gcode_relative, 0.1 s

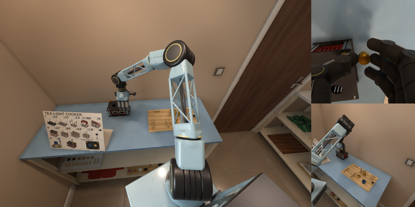R 746 66 1031, -6 2 -100, -85 52 7, 19, tips 0 -20 175, 30 15 177, 0 22 179, -30 14 177. Base. Camera 13 165 1757, 63 -33 -70, -46 -89 0

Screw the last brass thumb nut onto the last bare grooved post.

G91 G1 X16.3 Y21.6 Z0.2 A-0.1 B0.2 C7.5 S4.5
